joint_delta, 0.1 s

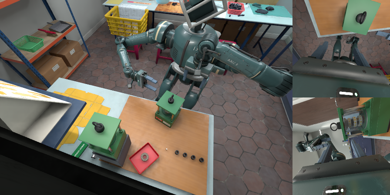R joints 59 60 -76 117 -13 37 -8, 378 -45 208, -4 100 0, 0 0 -100, 60. L joints 119 43 -80 118 124 -105 -98, 318 145 319, 0 1 -100, 2 -100 -1, 80. Torso joints 346. Base. Camera 823 243 816, -46 -37 -81, -61 79 -1

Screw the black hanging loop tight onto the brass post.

done
